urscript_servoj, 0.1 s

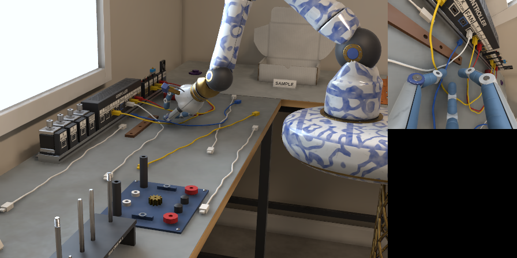R joints 13 46 15 125 38 -52 42, 591 -103 41, 70 -42 -58, -20 -89 41, 26, tips 0 -21 147, 18 11 146, -18 10 147. Torso joints 584. Base. Camera 70 1492 527, 26 -92 -31, -96 -27 2
servoj([0.2211, 0.8008, 0.2557, 2.1853, 0.6708, -0.9158, 0.7401])
rq_move(208)
set_thumb([0.000, -0.021, 0.147])
set_index([0.018, 0.011, 0.146])
set_middle([-0.018, 0.010, 0.147])
set_torso([0.584])
set_base([0.000, 0.000, 0.0000])

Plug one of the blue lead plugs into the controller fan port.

servoj([0.2719, 0.7957, 0.2522, 2.1967, 0.5272, -0.8727, 0.7510])
rq_move(226)
set_thumb([0.000, -0.016, 0.147])
set_index([0.014, 0.008, 0.146])
set_middle([-0.014, 0.008, 0.147])
set_base([0.000, 0.000, -0.0002])
